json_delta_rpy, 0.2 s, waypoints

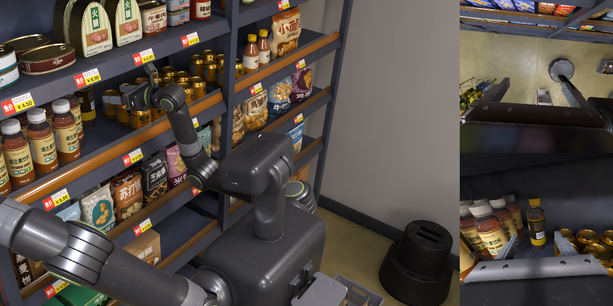R 712 -120 1620, 96 21 -17, 21 -98 0, 76. L 396 565 1612, 0 0 -100, 0 -100 0, 110. Camera -387 773 2298, 50 -68 -54, -79 -61 4

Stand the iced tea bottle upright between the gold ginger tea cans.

{"right": {"position": {"x": 18.7, "y": 4.1, "z": 0.0}, "rotation": {"roll": 0.0, "pitch": -0.3, "yaw": 0.0}}, "left": {"position": {"x": 0.4, "y": -0.6, "z": 0.2}, "rotation": {"roll": 0.1, "pitch": 0.0, "yaw": 0.0}}}
